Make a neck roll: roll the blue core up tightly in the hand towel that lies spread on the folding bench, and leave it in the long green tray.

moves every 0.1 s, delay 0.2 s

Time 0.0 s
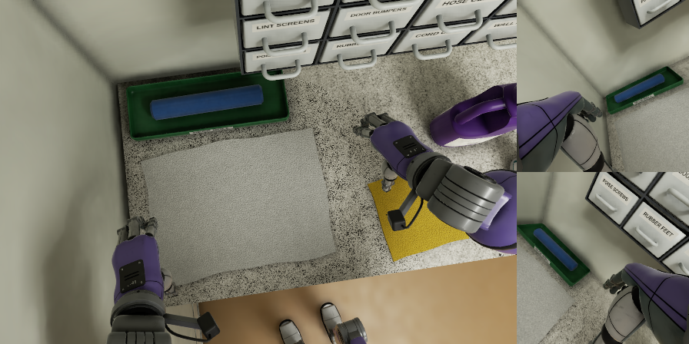C581 R554671284500600500463500593096t515488623i521606624m504606625r487607622e628657244 L462659241500600500537500407096t515512623i521394624m504394625r487393622e450667173

hold
R500495500e502493499 L500495500
R500485499501500500500e505479497 L500485499501500500500e504489500
R501474499502500501500e506466494 L501475498502500501500e506480499
R501470499e506461492 L501471498e508475498
R501474499e504463491 L501473499e509474497
R500480500e502467490 L500480501e510477495
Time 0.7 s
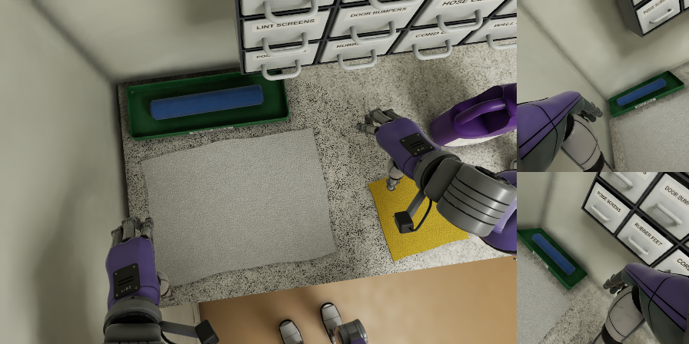C581 R554662284499600502463498593096t515488623i521606624m504606625r487607622e630646242 L462650240499600502537502407096t515512623i521394624m504394625r487393622e452659172

R499492501499500499500e501474489 L499492502499500499500e510484491
R499504502498500499500e500487493 L498504502498500499500e507496495
L499506502
hold
hold
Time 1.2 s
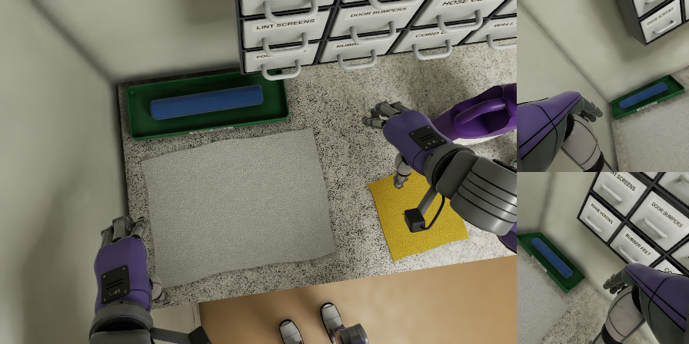C581 R554659284501600499463501593096t515488623i521606624m504606625r487607622e630635238 L462647240501600499537499407096t515512623i521394624m504394625r487393622e457654170

hold
hold
R498501499499500502500
R494503496497500505500
R489505491493501509500
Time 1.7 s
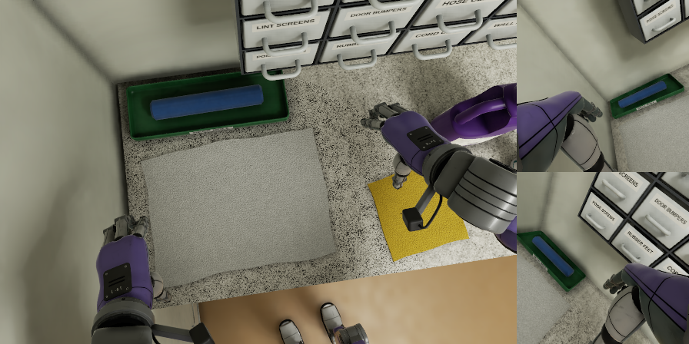C581 R554658284499600500463500593096t515488623i521606624m504606625r487607622e631635238 L462646241500600500537500407096t515512623i521394624m504394625r487393622e456653170

R483505485489502514500
R478506479485503520500e505509497
R474505475480504524500e508511496
R473500471475506528500e509514496
R471495467469508531500e509519495
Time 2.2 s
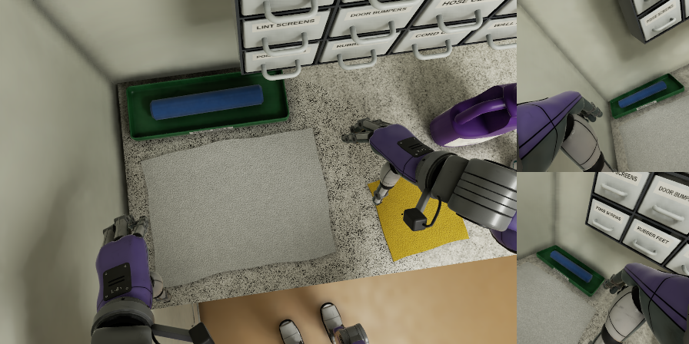C581 R543660275471593479465510593096t515488623i521606624m504606625r487607622e632640237 L462646241500600500537500407096t515512623i521394624m504394625r487393622e456653170

R472485467464511533500e510520493
R476475469458513535500e511520491
R482468474451514536500e513522490
R490460482445515536500e514523488
R500455493439515535500e515523486
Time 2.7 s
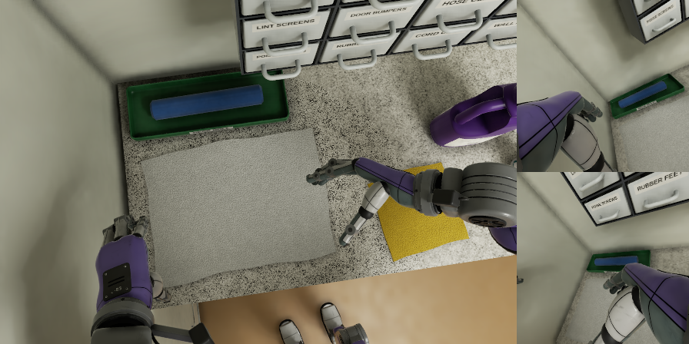C581 R528649258422531446465550579096t515488623i521606624m504606625r487607622e638650233 L462646241500600500537500407096t515512623i521394624m504394625r487393622e456653170

R510452506433515535500e516522484
R520457520429514534500e517521483
R530466533427513534500
R538479543425511533500
R544494548424509533500
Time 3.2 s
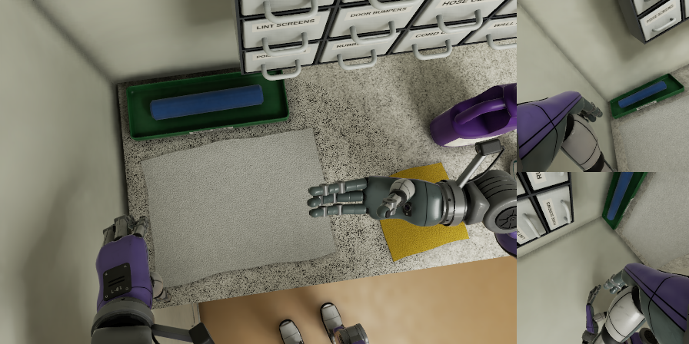C581 R535623265425433498433574507096t515488623i521606624m504606625r487607622e646661225 L462646241500600500537500407096t515512623i521394624m504394625r487393622e456653170

R548510550423508534500
R549526547425508534500
R548540541427508534500
R545550532430508534500
R539556520435509532500
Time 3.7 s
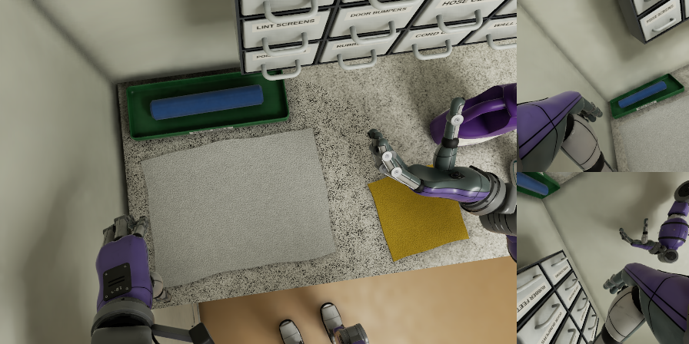C581 R561632292471467590406491467096t515488623i521606624m504606625r487607622e655667214 L462646241500600500537500407096t515512623i521394624m504394625r487393622e456653170

R535559509439510531500
R531560500442511529500
R526556492447512526500e513499485
R521550486452512523500
R517545481457512520500
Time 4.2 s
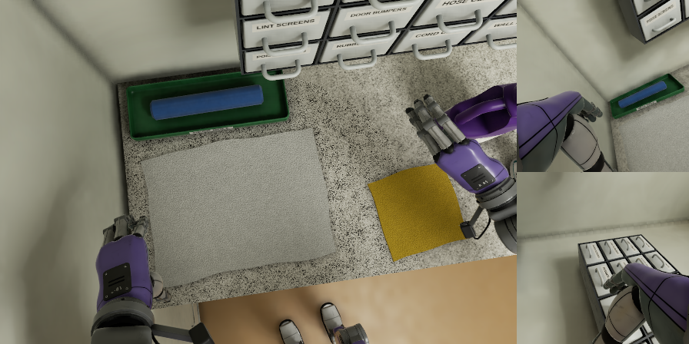C581 R579665296481556581429435528096t515488623i521606624m504606625r487607622e662669205 L462646241500600500537500407096t515512623i521394624m504394625r487393622e456653170

R514538479463511516500
R511532479468510513500
R508524482475508509500
R506518485481507506500
R504511490487505504500
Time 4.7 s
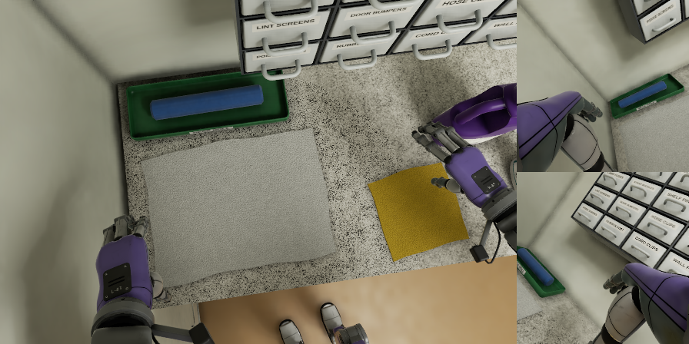C581 R585686284471588537457453577096t515488623i521606624m504606625r487607622e667668199 L462646241500600500537500407096t515512623i521394624m504394625r487393622e456653170

R502506494493503503500
R501502498
hold
hold
L505511509505500502500t500497501i500503501m500503500r500503500e497506492
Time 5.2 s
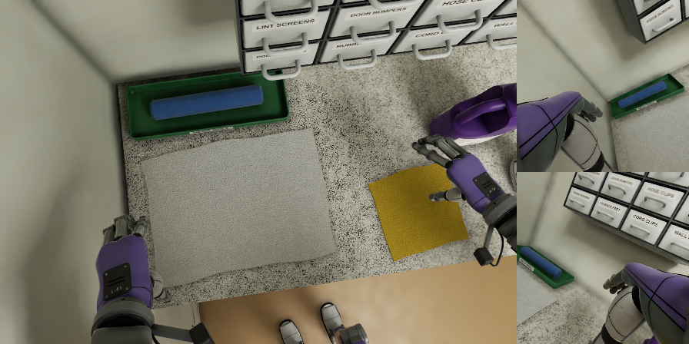C581 R586689280468590528464461585096t515488623i521606624m504606625r487607622e667668198 L462646241500600500537500407096t515512623i521394624m504394625r487393622e456653170

R500500500 L511523518511500505500t500492501i500508501m500509500r500509500e497516487
L517533524515500506500t500488501i500511501m500512500r500512500
L522535525515501506500t500488500i500512500m500512500r500512500
L533536519511503505500t500489500i500511500m500512500r500512500
L541533508506505502500t500496500i500501500m500502500r500506500
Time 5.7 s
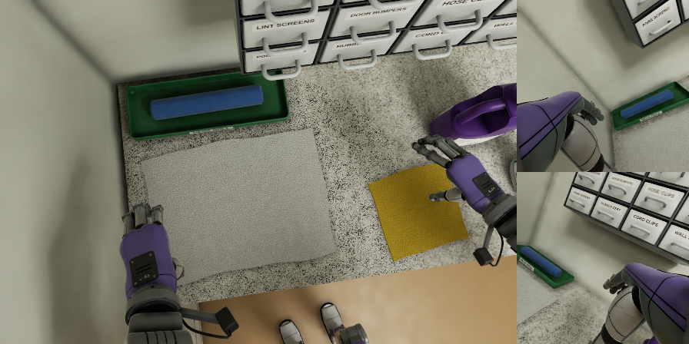C581 R586689280468591528463461584096t515488623i521606624m504606625r487607622e667668198 L468658250493598518536520409079t515500624i521407626m504406625r488406622e457663166

L547531500502506500500t500488500i500506500m500504500r500506500
L549530496499507499500t500497500i500502500r500502500
L549528496498507499500t500497500i500504500m500505500r500504500
L548528496498507500500t500495500i500503500m500502500r500502500
L549529495497507500500t501480498i500511500m500505500
